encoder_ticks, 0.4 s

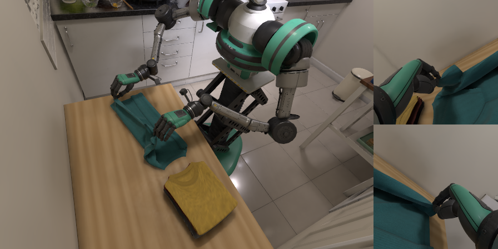R joints 53 58 -81 108 -27 -48 103, 583 -197 838, 61 5 -79, 79 2 61, 0, tips 12 47 121, 17 59 126, 4 56 126, -12 50 122, -27 51 110. L joints 17 34 -42 120 -32 -59 66, 533 118 878, 62 3 -79, -78 -4 -62, 0, tips 15 -51 120, 24 -57 126, 4 -48 122, -12 -49 122, -27 -51 109. Torso joints 250. Base. Camera 749 517 1485, -43 -49 -76, -82 56 11
2656,2706,1131,3273,1743,1503,3221,0,12,47,121,17,59,126,4,56,126,-12,50,122,-27,51,110,2243,2429,1572,3412,1683,1373,2800,0,15,-51,120,24,-57,126,4,-48,122,-12,-49,122,-27,-51,109,250,0,0,2048

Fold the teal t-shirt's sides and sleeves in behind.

2653,2707,1133,3273,1736,1503,3226,0,19,70,109,19,38,117,5,45,121,-12,50,122,-27,51,110,2239,2430,1572,3411,1676,1375,2805,0,19,-71,108,20,-38,118,4,-45,120,-12,-49,122,-27,-51,109,250,0,0,2048
